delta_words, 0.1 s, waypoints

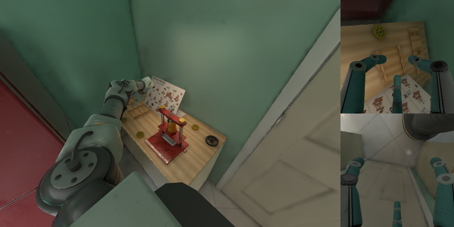R 470 405 -16, -1 100 0, -41 0 91, 142, tips 0 -82 147, 71 41 147, -71 41 147. L -291 504 768, -57 76 30, -68 -65 35, 53, tips 0 35 147, 30 -17 147, -30 -17 147. Base. Head 44 39. Camera 686, 0 64 77, 100 0 0

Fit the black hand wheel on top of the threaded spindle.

R left 2 up 1 away 2 tipaway 0 L left 2 down 2 away 1 cw 1 open 1t500501500i500500500m500500500 B537410509 E497500
